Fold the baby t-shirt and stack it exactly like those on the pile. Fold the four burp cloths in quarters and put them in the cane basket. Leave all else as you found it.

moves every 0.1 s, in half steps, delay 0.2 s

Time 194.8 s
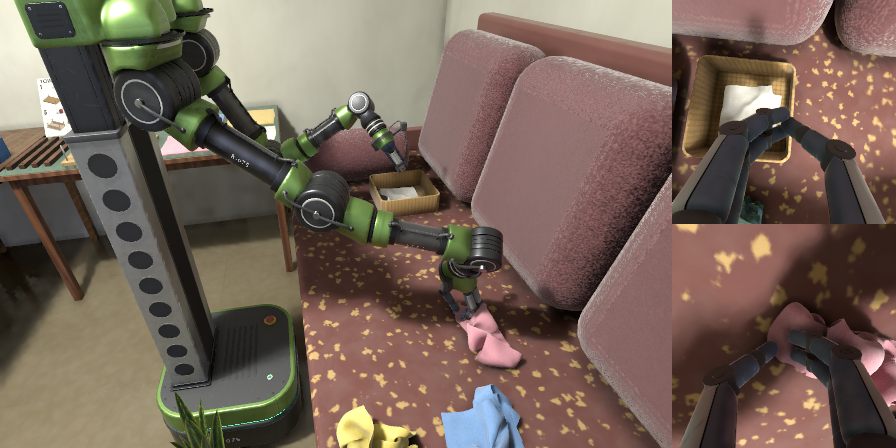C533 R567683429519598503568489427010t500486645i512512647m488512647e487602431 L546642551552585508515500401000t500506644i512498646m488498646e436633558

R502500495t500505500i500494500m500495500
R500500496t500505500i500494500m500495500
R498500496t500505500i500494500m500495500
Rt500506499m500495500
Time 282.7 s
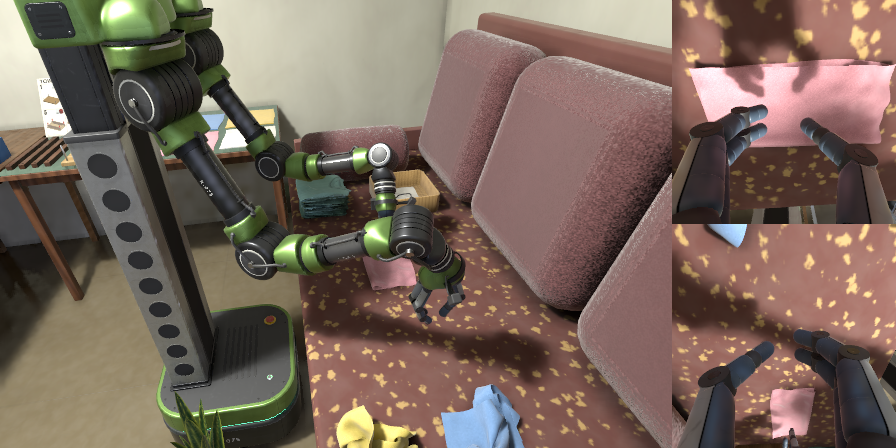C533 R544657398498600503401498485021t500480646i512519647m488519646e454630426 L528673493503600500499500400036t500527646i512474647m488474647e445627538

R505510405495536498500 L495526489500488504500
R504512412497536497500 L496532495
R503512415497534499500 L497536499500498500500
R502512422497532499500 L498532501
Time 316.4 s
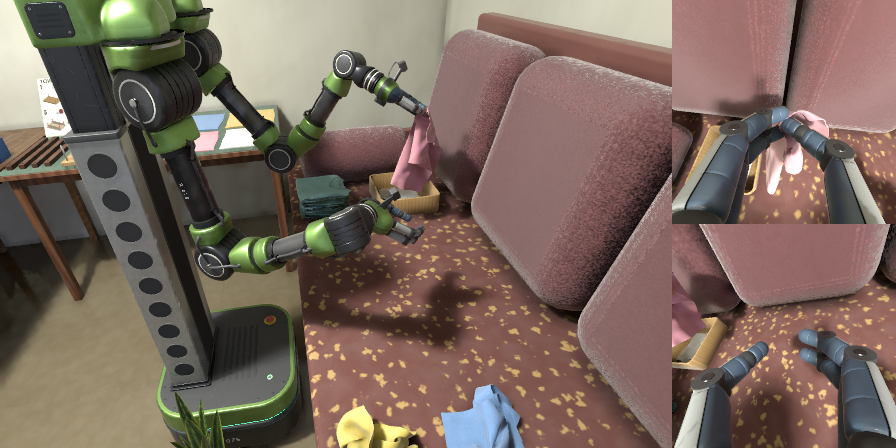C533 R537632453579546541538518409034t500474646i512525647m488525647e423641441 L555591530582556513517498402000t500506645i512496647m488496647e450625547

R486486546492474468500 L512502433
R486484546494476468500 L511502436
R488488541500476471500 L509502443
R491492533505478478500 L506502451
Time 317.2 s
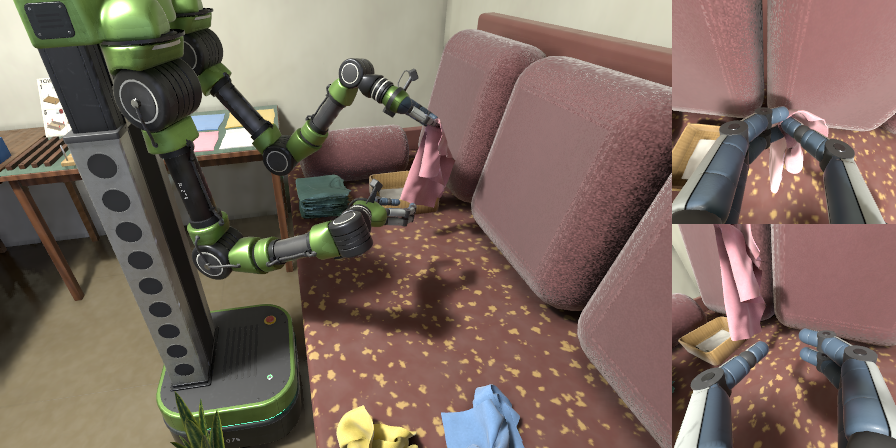C533 R534629465577523560561500421034t500474646i512525647m488525647e423641442 L558592512582556513517498402000t500506645i512496647m488496647e451622539

R495496518510486489500 L504500474
hold
hold
hold
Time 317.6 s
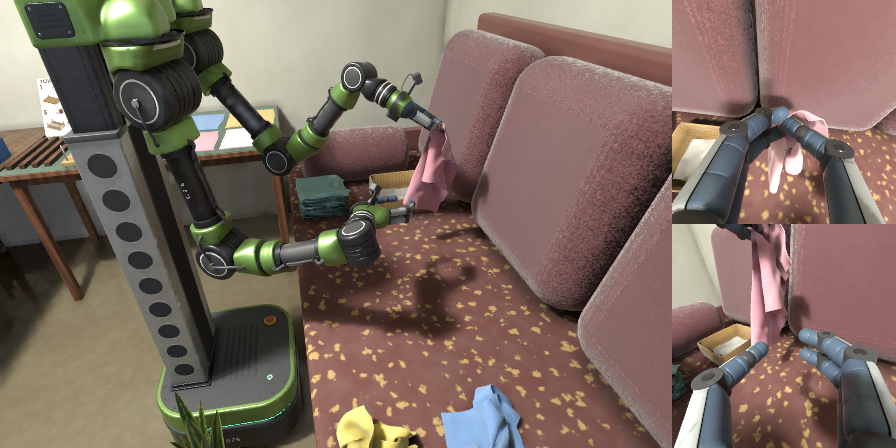C533 R533628469571511569570501428034t500474646i512525647m488525647e425641441 L560593506582556513517498402000t500506645i512496647m488496647e452621536

hold
hold
hold
hold
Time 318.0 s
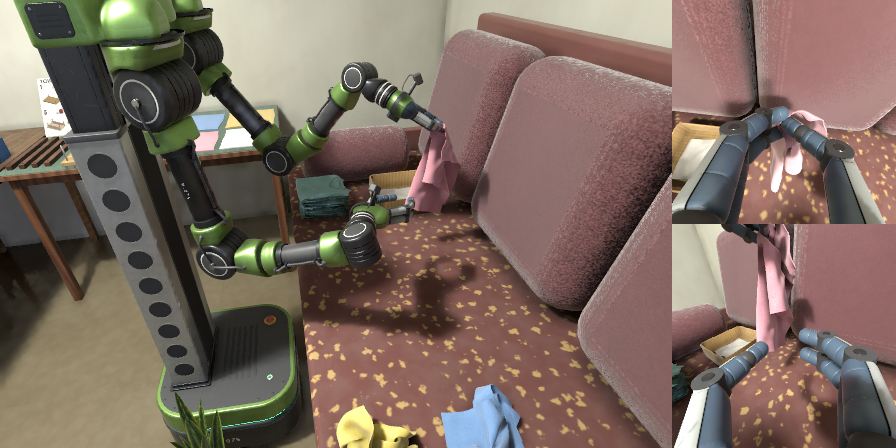C533 R533628469571510570570501429034t500474646i512525647m488525647e425641441 L560593505582556513517498401000t500506645i512496647m488496647e452621536

L496498502
hold
hold
hold
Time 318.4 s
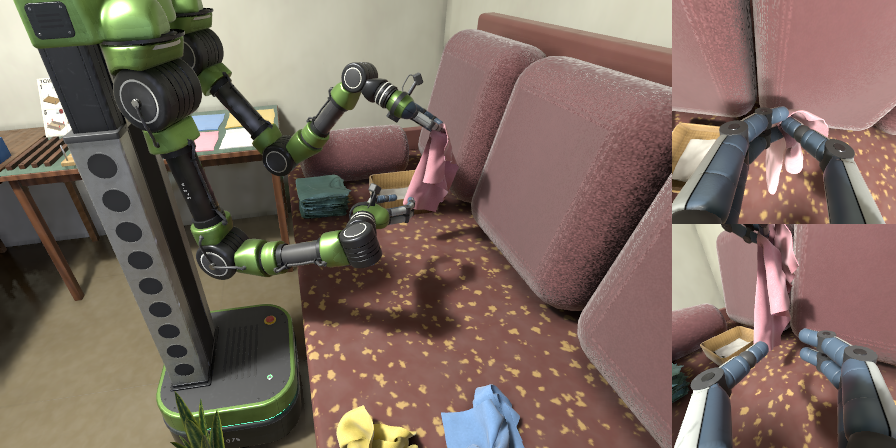C533 R533628469571510570570501429034t500474646i512525647m488525647e425641441 L560593505582556513517498401000t500506645i512496647m488496647e452621536

hold
hold
hold
hold
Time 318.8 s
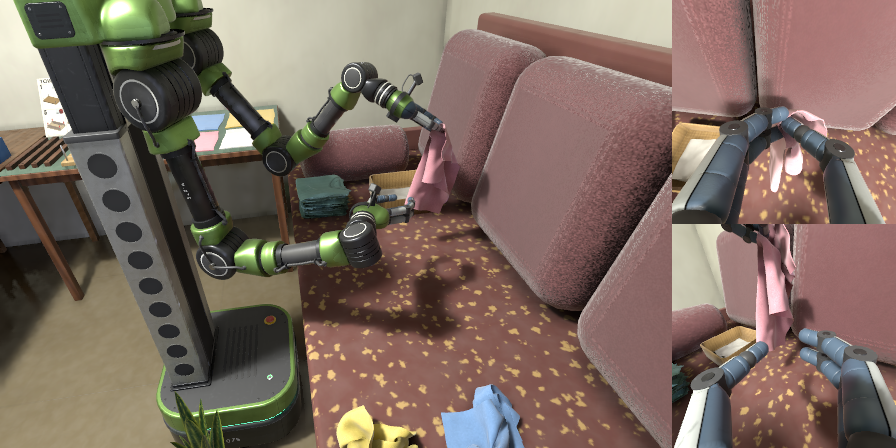C533 R533628469571510570570501429034t500474646i512525647m488525647e425641441 L560593505582556513517498401000t500506645i512496647m488496647e452621536

hold
hold
hold
hold
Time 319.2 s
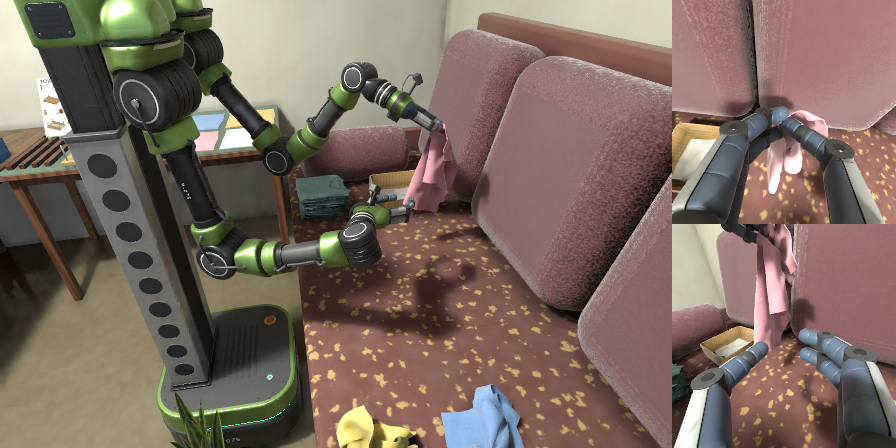C533 R533628469571510570570501429034t500474646i512525647m488525647e425641441 L560593505582556513517498401000t500506645i512496647m488496647e452621536

hold
hold
hold
hold
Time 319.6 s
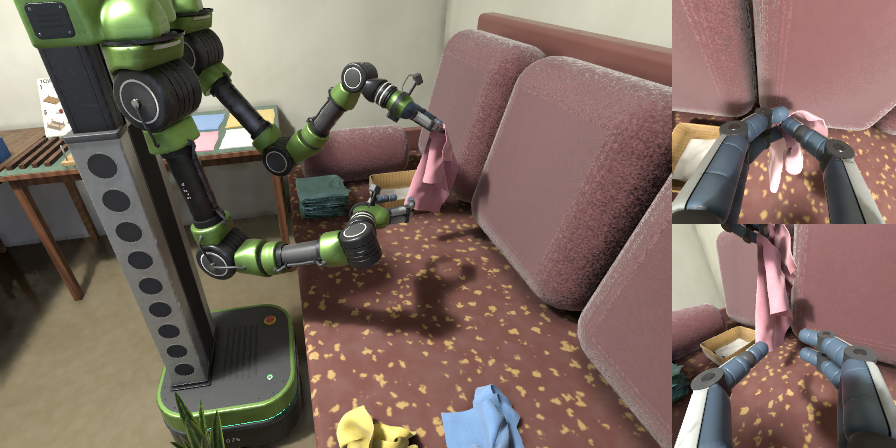C533 R533628469571510570570501429034t500474646i512525647m488525647e425641441 L560593505582556513517498401000t500506645i512496647m488496647e452621536

hold
hold
hold
hold
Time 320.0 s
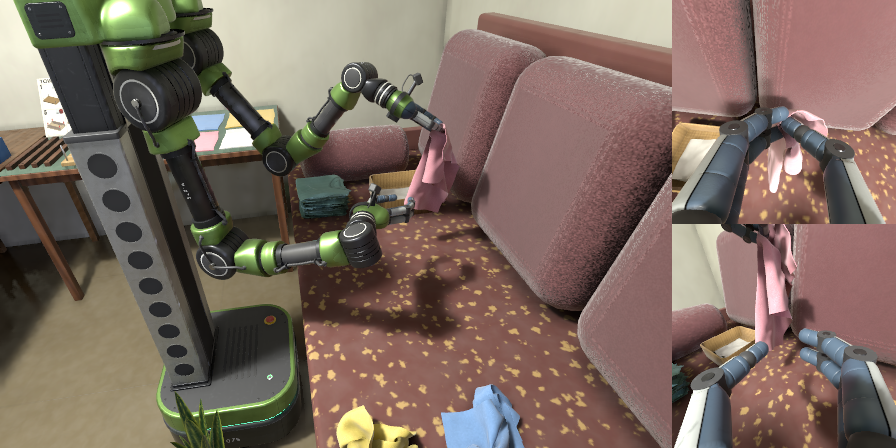C533 R533628469571510570570501429034t500474646i512525647m488525647e425641441 L560593505582556513517498401000t500506645i512496647m488496647e452621536

hold
hold
hold
hold
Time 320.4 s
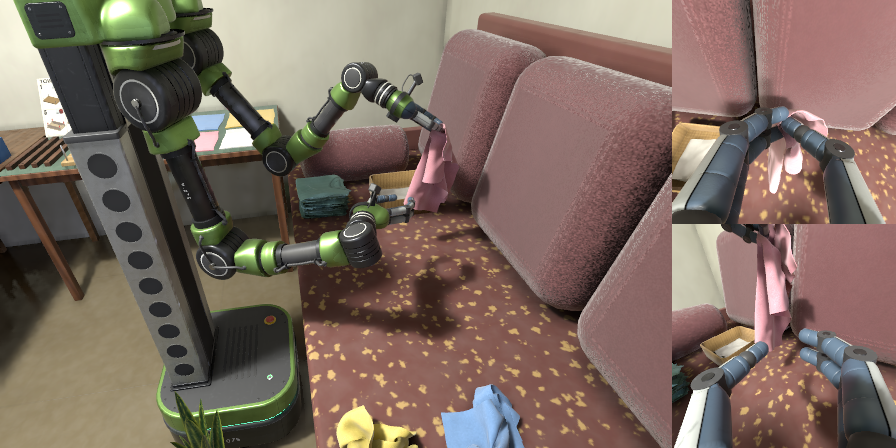C533 R533628469571510570570501429034t500474646i512525647m488525647e425641441 L560593505582556513517498401000t500506645i512496647m488496647e452621536

hold
hold
hold
hold
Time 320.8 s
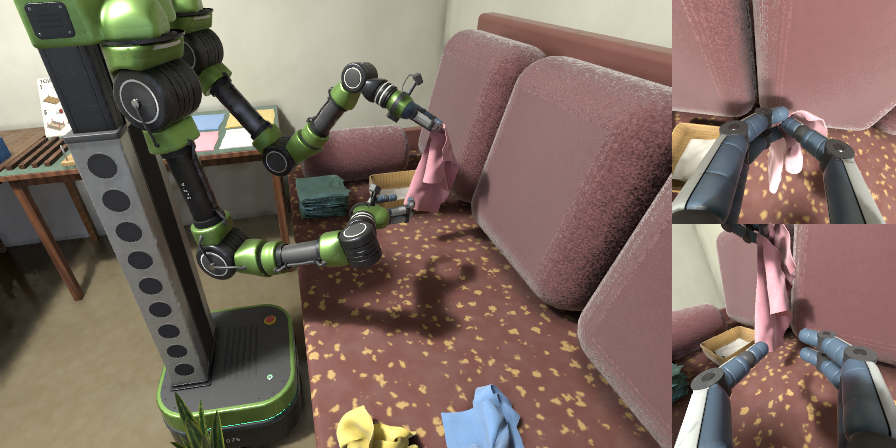C533 R533628469571510570570501429034t500474646i512525647m488525647e425641441 L560593505582556513517498401000t500506645i512496647m488496647e452621536

hold
hold
hold
hold
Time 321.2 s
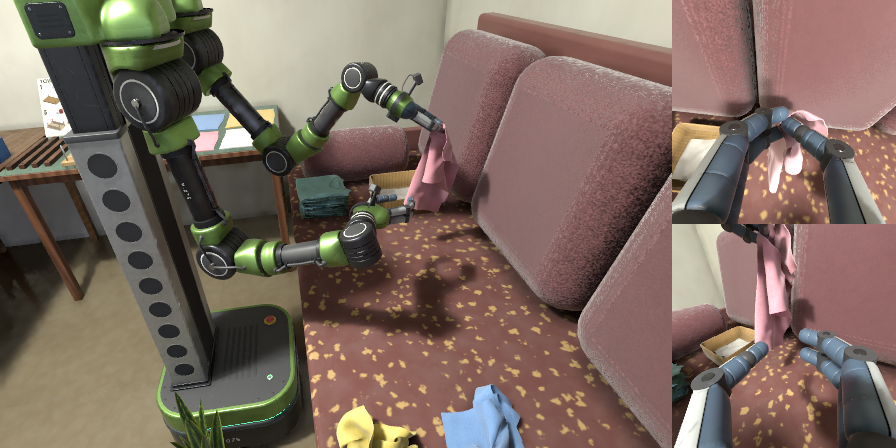C533 R533628469571510570570501429034t500474646i512525647m488525647e425641441 L560593505582556513517498401000t500506645i512496647m488496647e452621536

R499502492499502498500 L501488482499500498500
R498506481499506498500 L506478464
R496510471501510497500 L507470448501500497500
R496510467501512497500 L509468443500500496500
R496510467503512497500 L508468439
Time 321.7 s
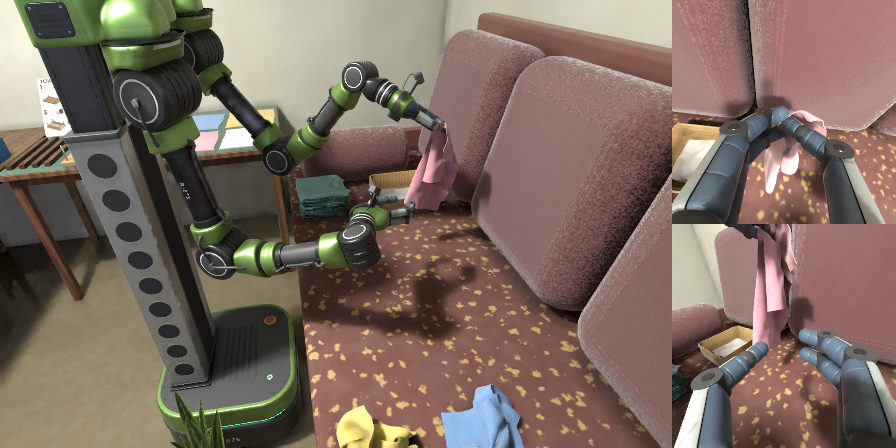C533 R533629467573510568568500427034t500474646i512525647m488525647e424641441 L561590501582556513517497402000t500506645i512496647m488496647e453619533

R499510468501514497500 L509466441500500496500
R499510468502514499500 L509468441
R497510469502512499500 L509468443500500496500
R498508470501510497500 L508474446
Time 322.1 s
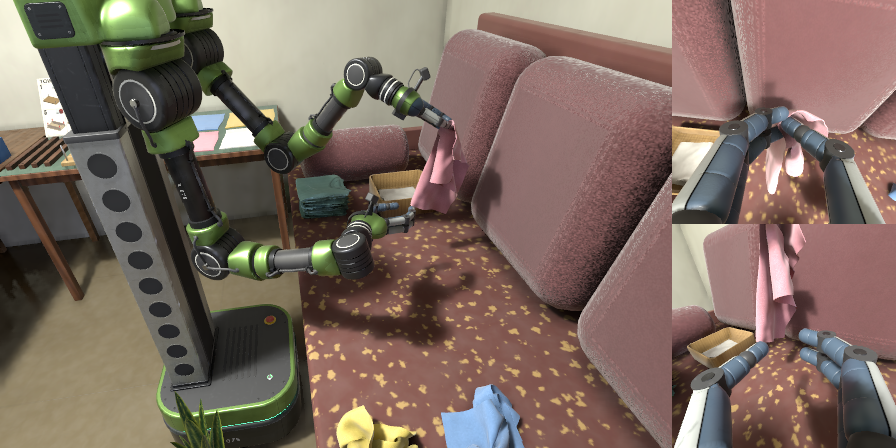C533 R533630461577508563563500422034t500474646i512525647m488525647e421641442 L562585491583554513517498401000t500506645i512496647m488496647e456615527

R499506474501508497500 L506478449
R500506476501506497500 L504482454
R498506477501506497500 L504484456
R499506478501506497500 L504486456
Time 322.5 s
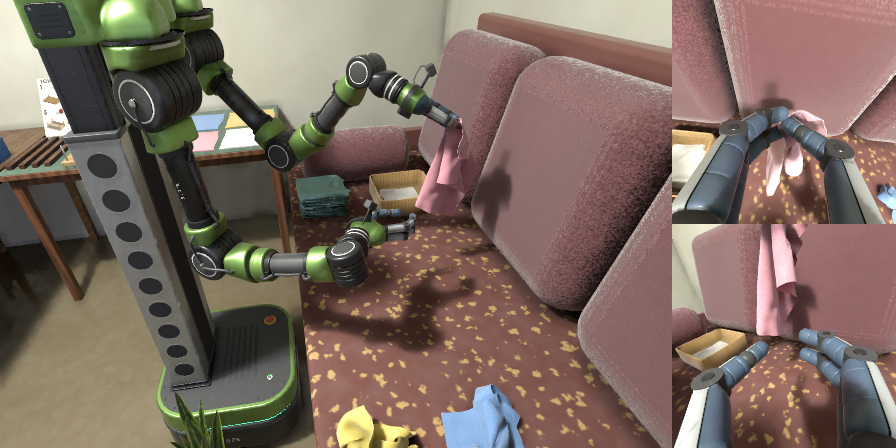C533 R533632456581507559559500419034t500474646i512525647m488525647e420641442 L564582482584553513517498402000t500506645i512496647m488496647e458611522

R499504478 L504484456
R501504478501506497500 L504486456
R501504478 L504484456
R501504478504506498500 L504486456
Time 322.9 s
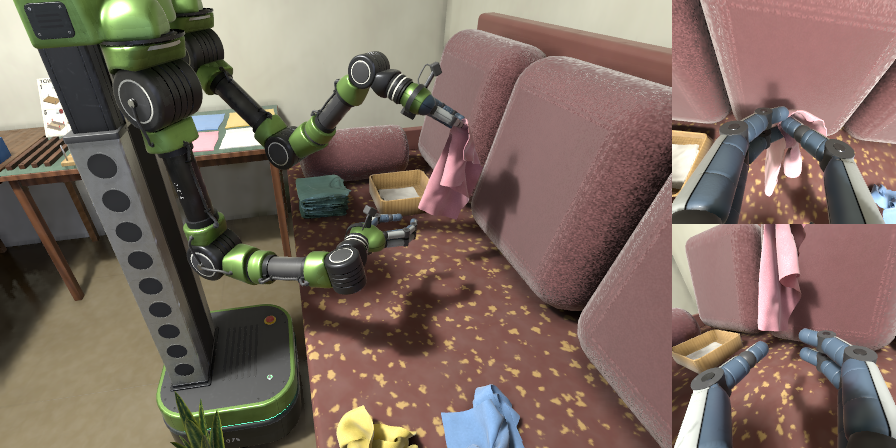C533 R534633452582505557557500418034t500474646i512525647m488525647e420641442 L565580475584553513517497401000t500506645i512496647m488496647e459607518

R499504478 L503486459
R498502486502504499500 L502488471
R499500492 L500494485
hold
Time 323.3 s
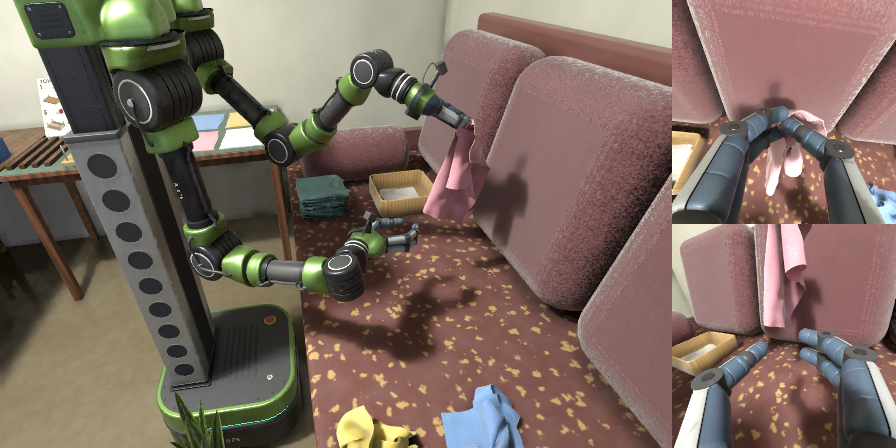C533 R534634448584504555555501416034t500474646i512525647m488525647e420641441 L566578468584553513517498401000t500506645i512496647m488496647e460603514

R498498501
hold
hold
hold
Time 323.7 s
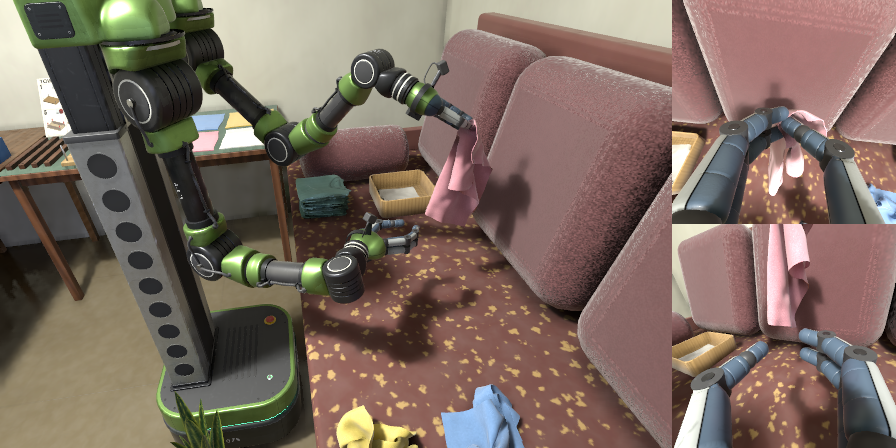C533 R534634448584504554554500416034t500474646i512525647m488525647e420641441 L566578467584553513517497401000t500506645i512496647m488496647e460603513

hold
hold
hold
hold
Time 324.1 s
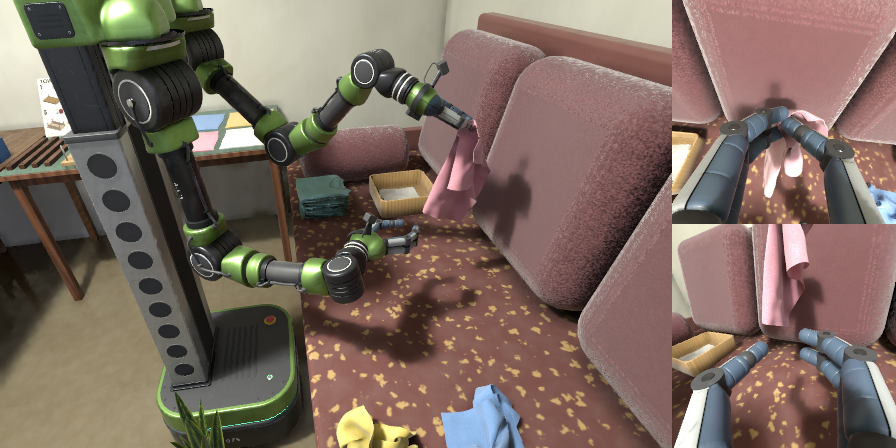C533 R534634448584504554554500416034t500474646i512525647m488525647e420641441 L566578467584553513517497401000t500506645i512496647m488496647e460603513

hold
hold
hold
hold
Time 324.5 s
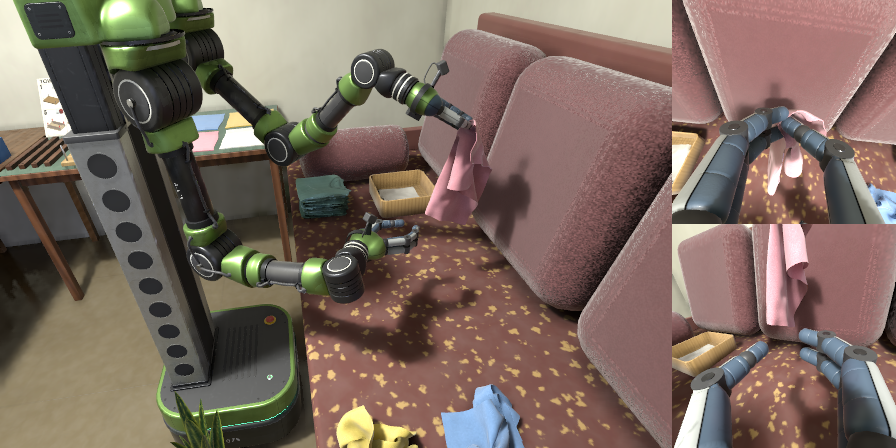C533 R534634448584504554554500416034t500474646i512525647m488525647e420641441 L566578467584553513517497401000t500506645i512496647m488496647e460603513

hold
hold
hold
hold
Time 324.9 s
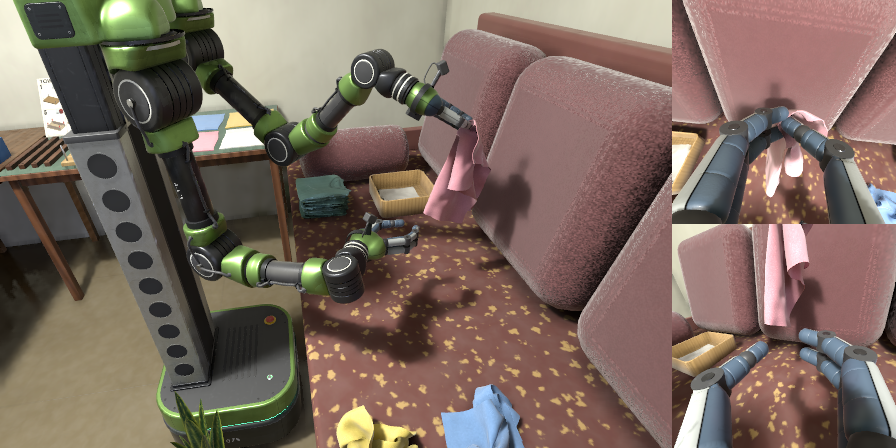C533 R534634448584504554554500416034t500474646i512525647m488525647e420641441 L566578467584553513517497401000t500506645i512496647m488496647e460603514

hold
hold
hold
hold
